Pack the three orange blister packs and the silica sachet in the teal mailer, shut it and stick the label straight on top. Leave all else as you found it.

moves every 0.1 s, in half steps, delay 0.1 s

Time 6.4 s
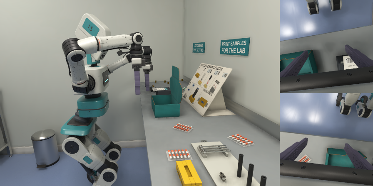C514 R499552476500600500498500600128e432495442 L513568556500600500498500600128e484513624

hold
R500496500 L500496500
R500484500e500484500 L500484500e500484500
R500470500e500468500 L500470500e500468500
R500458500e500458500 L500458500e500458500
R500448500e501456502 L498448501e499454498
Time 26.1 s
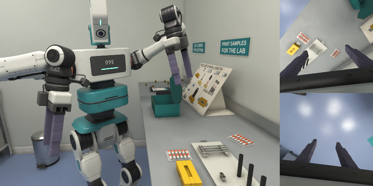C514 R439565360481597484565500424066e379511383 L551531430523597491552496585128e557481507

R504500499 B500500539
L501500503 B501500548
B501500555
B500500562
L502500501500498500500 B500500568
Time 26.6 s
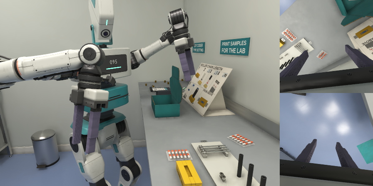C514 R464566362484597481577500436066e397511375 L562531449524597494537496593128e556481523

B500500574
R502500501 B500500577
B500500579
L499500502 B500500579
B500500579
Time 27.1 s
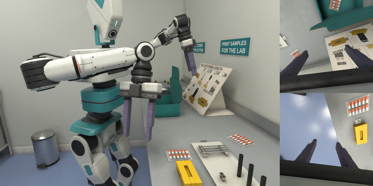C514 R504566375490597477592501460066e435511369 L573531486524597501508496600128e546481555

B500500577
B500500574
B500500570
B500500564
B500500557
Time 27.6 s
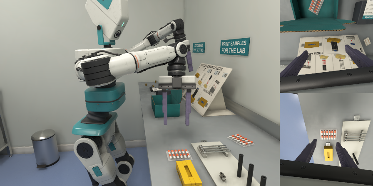C514 R538566398496597475599501488066e475511373 L573531525523597508480497598128e527481583

B500500550
R499500498 L501500497 B500500541
B500500532
B500500522
R499500498 L499500498 B500500512
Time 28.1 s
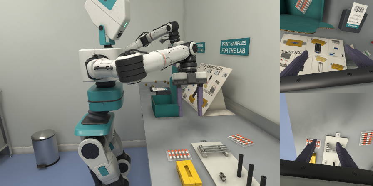C514 R554565415501597475600501504066e497511381 L569531546521597512464497593128e512481597

hold
R499500498
L501500497
L502500499500502500500
L500500500
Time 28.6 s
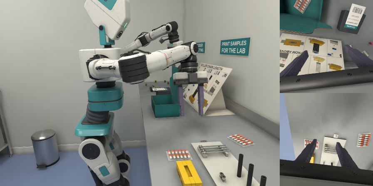C514 R555565416501597475600500505066e500511382 L568531547521597512463496593128e511481598

hold
hold
hold
R485508482500500500530 L502514518501498497460
R468516458 L504530539501494496460
R448524434500502500500 L505546560502492495460
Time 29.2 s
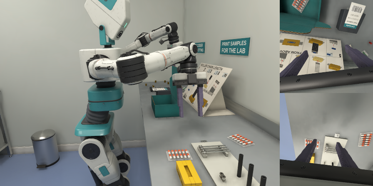C514 R552567413501597475600500505066e498511381 L569534550522597513463496593128e510481600

R436530419 L506558576504490492500
R436540417502502499500 L509568588505488492478
R444548427 L509572595505488490500e467534561
R465550451 L512572598505486490500e464534558
R485542478 L517572598505486490500e467538550
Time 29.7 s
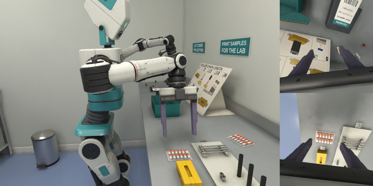C514 R537578393501597476600500504096e472516370 L571553575529594519452497588087e502492618

R497524492 L529570598503486490500e474538539
R501508497 L543564595505488490500
L555554593505488490500
L564550588504488488500
L561554574503490490500
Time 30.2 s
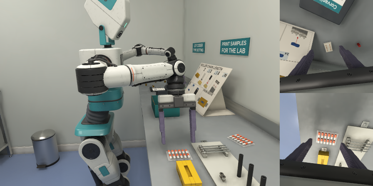C514 R536582392501597476600500504096e471516370 L582568598534590526442499582087e498500625

L551556558504492492500
L534548535e511518494
L519536517e507510495
L510516505
L502506499
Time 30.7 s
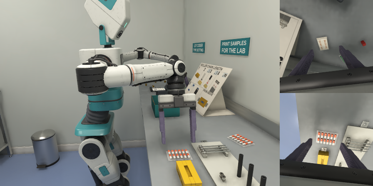C514 R536582392501597476600500504096e471516370 L591581610536588529438500579087e501507624

hold
hold
R501514496500502500500 L506514504
R502528493 L512528509
R501540491500502500500 L512538510500498500500
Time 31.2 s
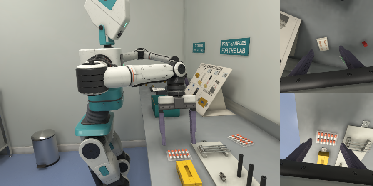C514 R536585391501597476600500503096e471516370 L592584611537588529438500579087e502509623

R500542489500502500500 L512540510
R501536491 L510536509
R501526496 L508526505
R499514498 L503514503
L501504502
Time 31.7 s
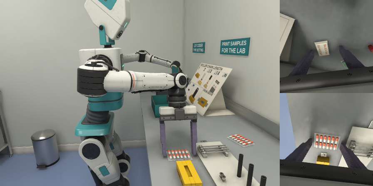C514 R537593389500597476600500502096e471517370 L595592613536588529438500578087e504512622

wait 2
R500498500500500500476 L500500500500500500460
L500500500500500500460
R500500500 L500500500500500500460
hold
L500500500500500500460
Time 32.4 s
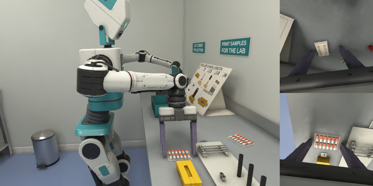C514 R536593389501597476600500502096e471517370 L595592613537588529438500578084e504513622

L500500500500500500472
hold
hold
R500496500500500500497 L499496498
R501474502 L494480494
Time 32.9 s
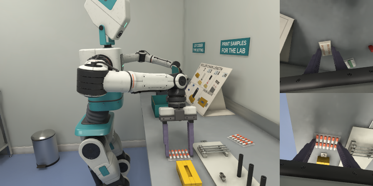C514 R536593389501597476600500502075e471517370 L595592613537588529438500578037e504513622

R501450508 L484462486500500500497
R500442530500492500500 L466446470e481468513
R500444558501482502500 L447434453500502500500e475462518
R500448589503470501500 L435426443e471464519
R501450614503462501500 L426422437e475464513
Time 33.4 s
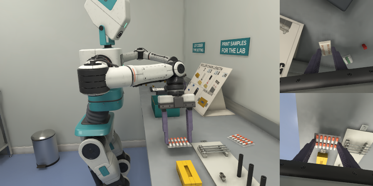C514 R537581396502597476600500509075e473516370 L588581606537588529438500579036e499507625

R501450625503460501500 L422426432498502501500e476466511
R502452627503460503500e584478533 L419432429e481470507
R500454630503458503500e590472544 L416436428501502502500e489468500
R500458630503458501500 L416438426501502502500e497464491
R501466632504458501500 L421444429499502503500e502464487
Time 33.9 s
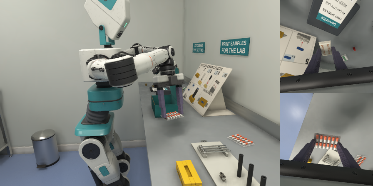C514 R537567429509598480589501545075e493511378 L566561588539588528440501580036e493498627

R500478636504456501500 L431452438
R501492638502456499500e585464588 L449466453501502502500
R501506638500458500500e579462601 L467478467
R502516635499458498500 L483488483
R502524635501458497500
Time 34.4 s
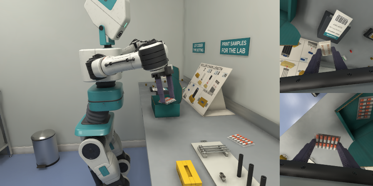C514 R537563466516598486564501577075e518503401 L550550573539588528441500581036e495490624

R502528635501458497500
R502530633501458497500
R503536620501462497500
R506546600501470497500
R509568560501482497500
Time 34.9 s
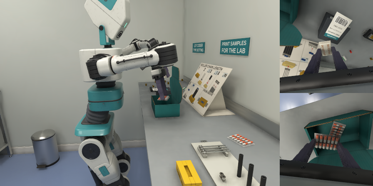C514 R537570502522597492530501595075e531505432 L550549573538588528441500581036e495489623

R509584524501492497500
R508574504
R504552499
R504526499
R502508499
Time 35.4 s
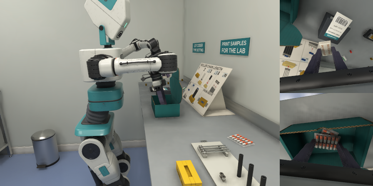C514 R538588510524597494522501598075e533514440 L550549573538588528441500581036e495489623

hold
hold
R500500500500498500514
hold
hold
hold
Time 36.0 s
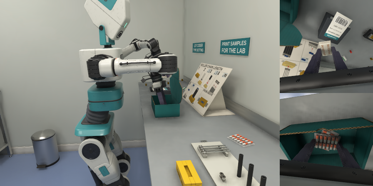C514 R538589510524597494521501598075e533515440 L550549573538588528441500581036e495489623

hold
hold
R500486500
R498462501
R496438495500502500500 L491494493
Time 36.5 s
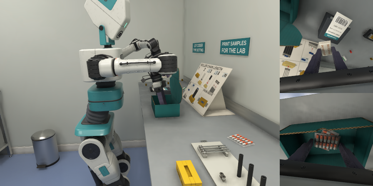C514 R539588510524597494521500598089e533514440 L550549573538588528441500581036e495489623

R495418487500504500500 L475484479
R500424460500510500500 L464480454500502500500
R507450421497518499500 L457486424
R515472388495524498500 L463506403501502502500e552466426
R517480372495528498500 L479534389501504502500e566476406
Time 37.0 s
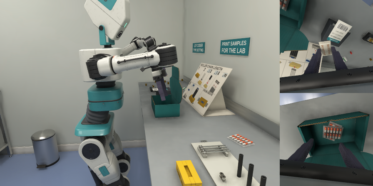C514 R538570501524597492529501596089e531505431 L543546563539588527442500582036e499485617

R517482366493530498500 L490554384e572492393
R518484363493530498500 L492560386498502501500e567506386
R518484363493530498500 L492558386e556514384
R521484365494530496500 L494558385497504499500e546522381
R533488369494530496500 L496560391e536530387
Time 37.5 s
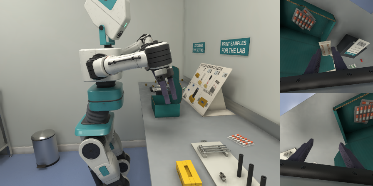C514 R544565461522595480556504583089e515504397 L539560529539588527444499583036e519484581

R550494375492532495500 L497562403498504501500e524534397
R574502392492534495500 L501570432
R598510413491534493500 L508580469
R614518433491532493500e522504520 L511576494
R625522450492528490500e540502541 L509558501
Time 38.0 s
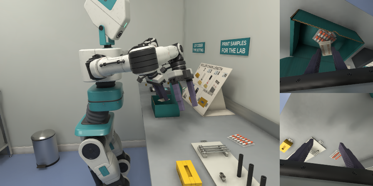C514 R560565433519593469577505564089e508506389 L538577511539588526445499584036e523493563

R629526457492526490500 L503534501
R629528462492526490500
R622530466493524488500
R609538467494522489500
R581544471495514491500 L500500500
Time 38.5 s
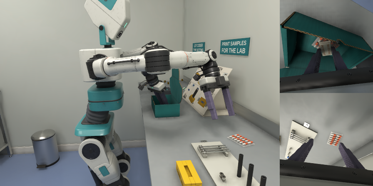C514 R596573419516590458592502539089e523510408 L539586511539588525446500584036e525498563

R544544482498506494500
R518534491
R508516499499498496500
R503504503
hold
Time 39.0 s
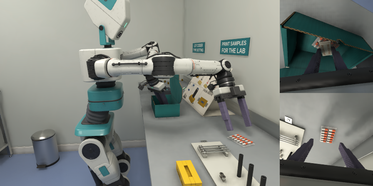C514 R604581414516588456594500534089e526514413 L539586511539588525446500584036e525498563

hold
hold
R501500502500500500494 L500500500500500500514
hold
hold
hold
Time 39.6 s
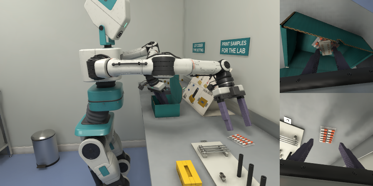C514 R604581415516588456594500535089e526514412 L539586511539589525446500584050e525498563

hold
hold
R500502500 L500496500
R502514495 L499478498
R503528490500502500500 L497454499500502500500
R503540486 L493430505503506501500
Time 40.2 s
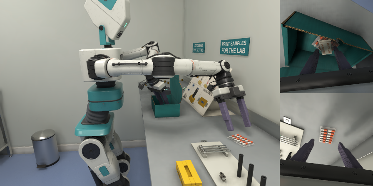C514 R604582415516588456594500535083e526515413 L539584511539589525446500584050e525497563

R503542486 L492416513504516505500
R504534488 L498416541505540515500
R504524492 L504424571508564523500e470464628
R503512497 L509430588509576524500e457478650
R499504498 L510432592509582524500
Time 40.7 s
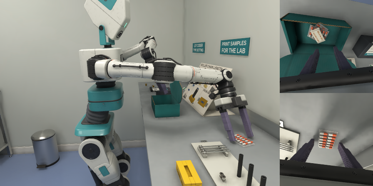C514 R605592411516588456594500534083e526519413 L539563519537591517473493596050e520487581

L510432592508584523500
R500500500 L514436591507584519500
L525452587505584513500
L538472582503586509500
L555496576500584506500e463542552
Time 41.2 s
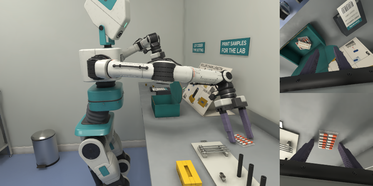C514 R605592411516588455594500534083e526519413 L543546544525597497550490586050e503491617

L571516568499584503500e478540533
L578526561498580501500
L574528556496574501500
L562526548497562499500
L544520533499544498500
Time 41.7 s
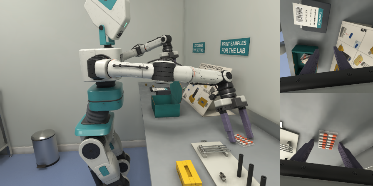C514 R605592411516588456594500534083e526519413 L561549562511597479596495528050e499502625

L526510518499526498500
L510504505499512498500
hold
hold
hold
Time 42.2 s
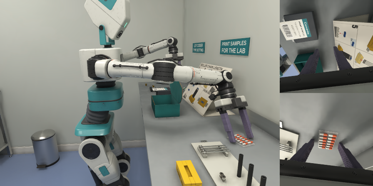C514 R605592411516588456594500534083e526519413 L567552567507597476600494505050e501505623

R500500500500500500468
hold
hold
hold
hold
R500500500500500500497
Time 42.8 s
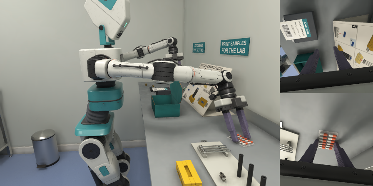C514 R605592411516588456594500534053e526519413 L567552567507597476600494505050e501505623

R500488500
R499466503
R488448513
R472442527500496500500
R450444544501490502500
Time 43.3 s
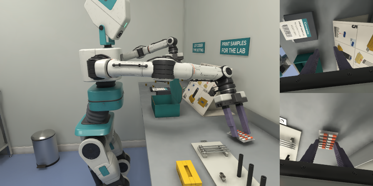C514 R604586412516588456594500534052e525516412 L567552567507597476600494505050e501505623

R427448556501486502500
R411452566501484502500
R406454570501484502500
R405454573501484502500
R405452573501482504500
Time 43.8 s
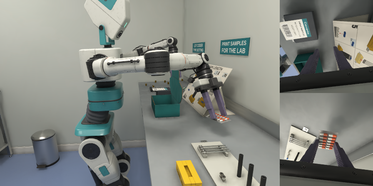C514 R585571428522588458589499546052e519509401 L567552567507597476600494505050e501505623

R405452573501482504500e490458497
R405452573501484504500e491430510
R405452573501484502500e490416521
R405452573501482502500e489414529
R403454573501482504500e490420538
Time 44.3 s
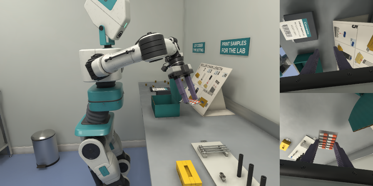C514 R559558448529588463580499560052e515494401 L567552567507597476600494505050e501505623

R404454575501482504500e495432544
R411464583501482504500e497430561
R422480596501480504500e506438581
R443504608501478502500e522462601 L501500502
R471532615501478502500e535490613
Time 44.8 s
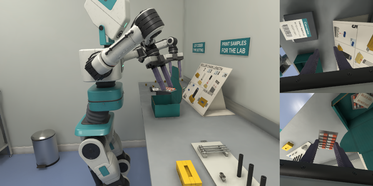C514 R534548472535589470566499575052e516473422 L567552567507597476600494505050e501505623

R497556616501478502500
R515572612500480500500
R523578604500482500500
R525578599500482500500
R524580578502486499500
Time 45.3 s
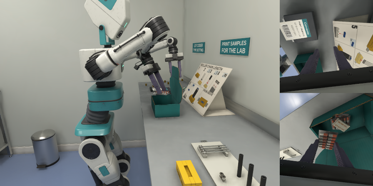C514 R535562499540588475553501585052e524479446 L567552567507597476600494505050e501505623

R520584544502490499500
R514576516
R508560504
R503536501
R503514501 L500500500
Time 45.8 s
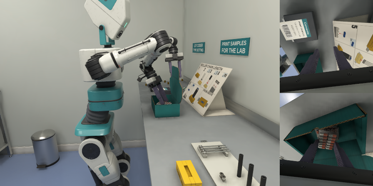C514 R539582509541588478546501589052e528491458 L567552567507597476600494505050e501505623

hold
hold
R500500500502500499514
hold
R500500500500500500500
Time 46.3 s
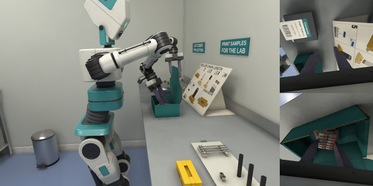C514 R539584509542588479546500589063e528491458 L567552567507597476600494505050e501505623

hold
R500496500
R498482501
R496462501
R492440503e487462492
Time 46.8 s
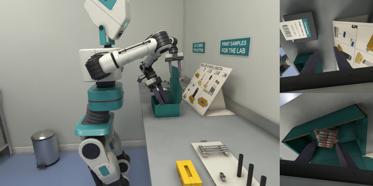C514 R539581509542588479546500589066e528491458 L567552567507597476600494505050e501505623

R491424505
R493422505
R498428501
R500444500
R500462500
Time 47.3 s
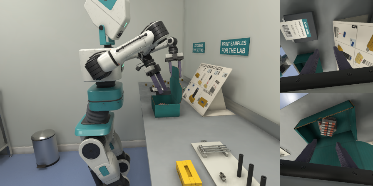C514 R538561510542588479546500589066e524480455 L567552567507597476600494505050e501505623

R500480500
hold
hold
hold
B496500500
B486500499
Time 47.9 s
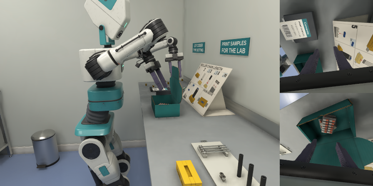C514 R537558510542588478546500589066e523478454 L567552567507597476600494505050e501505623

B471500498
B457500497
B448500497
B443500497
B444500497
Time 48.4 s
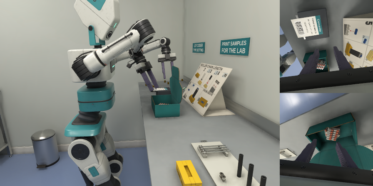C514 R520558509541588478547500588066e505478452 L550552565507597476600494505050e485505622

B449500497
B459500498
B473500498
B488500499
hold
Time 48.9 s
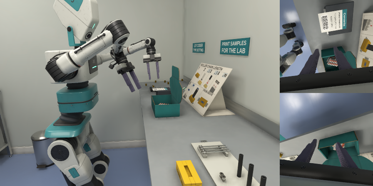C514 R495557507542588478547500588066e480478450 L525551563507597476600493504050e461505620

hold
hold
hold
hold
hold
